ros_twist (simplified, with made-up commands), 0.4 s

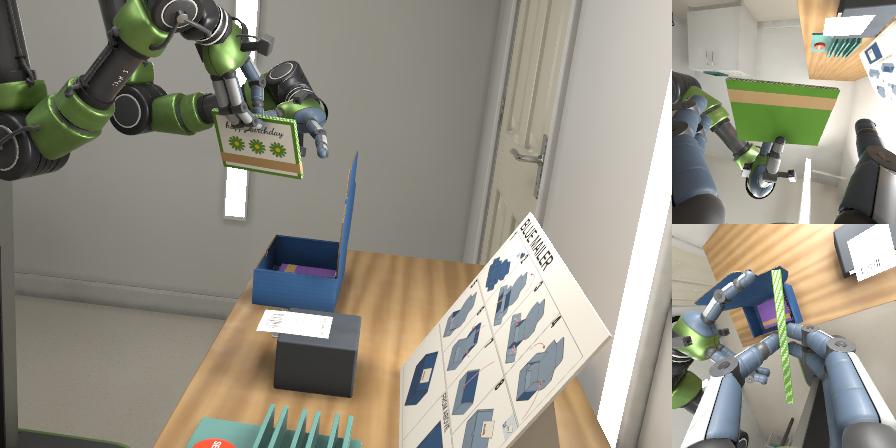R 495 -183 339, 35 31 -88, -24 -88 -41, 3, tips 0 -11 145, 12 9 147, -12 9 147. L 516 -112 287, -24 -91 -34, 97 -26 0, 126, tips 0 88 138, 12 -86 139, -12 -86 139. Base. Camera 722 -1307 503, -7 96 -27, 99 10 9

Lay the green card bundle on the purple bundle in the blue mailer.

right_twist: {linear: {x: 0.000, y: 0.000, z: 0.000}, angular: {x: 0.00, y: 0.00, z: 0.00}}
right_gripper: {position: 0.000}
right_thumb: {thumb_x: 0.000, thumb_y: 0.000, thumb_z: 0.000}
right_index: {index_x: 0.000, index_y: 0.000, index_z: 0.000}
right_middle: {middle_x: 0.000, middle_y: 0.000, middle_z: 0.000}
left_twist: {linear: {x: -0.015, y: -0.049, z: -0.006}, angular: {x: 0.11, y: -0.04, z: -0.02}}
left_gripper: {position: 0.126}
left_thumb: {thumb_x: 0.000, thumb_y: 0.000, thumb_z: 0.000}
left_index: {index_x: 0.000, index_y: 0.000, index_z: 0.000}
left_middle: {middle_x: 0.000, middle_y: 0.000, middle_z: 0.000}
cmd_vel: {linear: {x: 0.000, y: 0.000}, angular: {z: 0.000}}
